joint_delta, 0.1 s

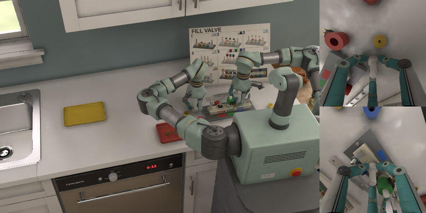R joints 98 19 -97 102 -116 102 113, 466 -37 60, 0 0 -100, -45 89 0, 19, tips 0 -18 146, 16 8 146, -15 8 146. L joints 80 36 -79 103 -137 119 96, 496 170 21, -1 0 -100, 32 95 0, 33, tips 0 24 147, 21 -12 147, -21 -12 146. Torso joints 370. Base. Camera -814 535 1312, 72 -10 -69, -16 -99 -2

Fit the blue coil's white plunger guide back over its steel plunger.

R497500499499498498501485t500509496i492494496m507493496 L500500500499500500500501t500500500i500500500m500500500 B500500500
